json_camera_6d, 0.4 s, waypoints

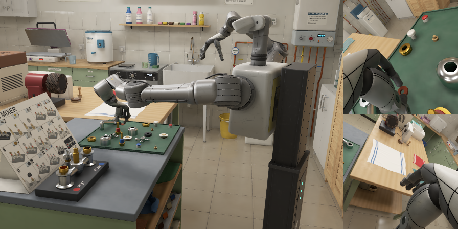R 228 -322 1907, -2 96 28, -86 -16 49, 104, tips 9 -10 133, 25 112 135, 7 113 135, -11 113 131. L -267 50 1801, -2 96 28, -65 20 -73, 7, tips 17 -34 122, 18 -66 124, 7 -48 71, -11 -45 63. Base. Camera 1464, 2 -96 -28
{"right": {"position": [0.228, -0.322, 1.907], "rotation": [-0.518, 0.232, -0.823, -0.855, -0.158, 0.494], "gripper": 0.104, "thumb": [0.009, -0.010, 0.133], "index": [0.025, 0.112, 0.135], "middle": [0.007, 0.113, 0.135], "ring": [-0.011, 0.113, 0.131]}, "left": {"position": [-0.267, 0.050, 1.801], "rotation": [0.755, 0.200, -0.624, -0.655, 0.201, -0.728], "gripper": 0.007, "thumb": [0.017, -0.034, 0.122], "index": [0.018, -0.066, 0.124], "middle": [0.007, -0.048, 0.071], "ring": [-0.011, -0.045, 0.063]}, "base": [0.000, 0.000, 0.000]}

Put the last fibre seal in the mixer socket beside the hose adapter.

{"right": {"position": [0.228, -0.323, 1.907], "rotation": [-0.518, 0.233, -0.823, -0.855, -0.159, 0.493], "gripper": 0.104, "thumb": [0.009, -0.010, 0.133], "index": [0.025, 0.112, 0.135], "middle": [0.007, 0.113, 0.135], "ring": [-0.011, 0.113, 0.131]}, "left": {"position": [-0.266, 0.049, 1.800], "rotation": [0.751, 0.192, -0.631, -0.660, 0.203, -0.723], "gripper": 0.000, "thumb": [0.017, -0.037, 0.121], "index": [0.019, -0.063, 0.122], "middle": [0.007, -0.048, 0.073], "ring": [-0.011, -0.045, 0.064]}, "base": [0.000, 0.000, 0.001]}
